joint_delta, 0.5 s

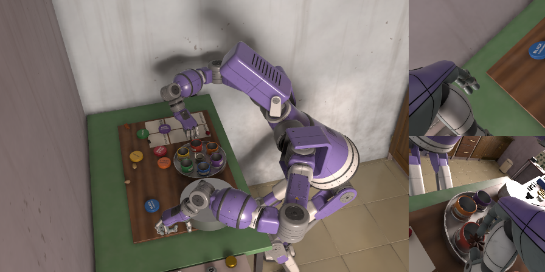R joints 106 63 -68 104 120 -91 -76, 424 -216 78, 0 0 -100, -48 88 0, 14, tips 18 26 107, 17 64 108, 6 45 64, -10 43 57. L joints 128 71 -89 107 76 -62 30, 560 301 117, 0 0 -100, -99 17 0, 79, tips 15 1 125, 24 -93 126, 6 -94 126, -10 -40 66. Torso joints 327. Base. Camera 572 1262 1396, -10 -74 -67, -98 18 -5

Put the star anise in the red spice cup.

R461519492580461607597496t500501499i501495498m500500500r500500501 L500500500501500500500501t500500500i500500500m500500500r500500500 B500500500
